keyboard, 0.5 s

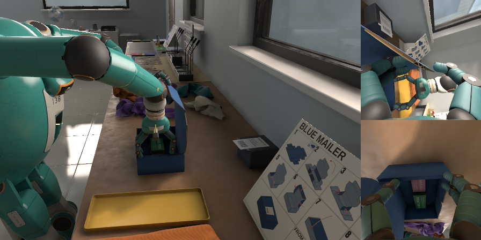R -85 487 904, -3 98 20, -99 -1 -12, 90, tips 0 -54 146, 12 53 146, -12 52 147. L -31 319 1063, 76 8 -64, -17 -93 -32, 46, tips 0 32 129, 12 -32 130, -12 -31 131. Base. Camera 576, 0 38 93, 100 0 0

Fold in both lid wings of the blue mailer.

R> thumb 0 -1 -1 L> f2 x1 index 0 1 0
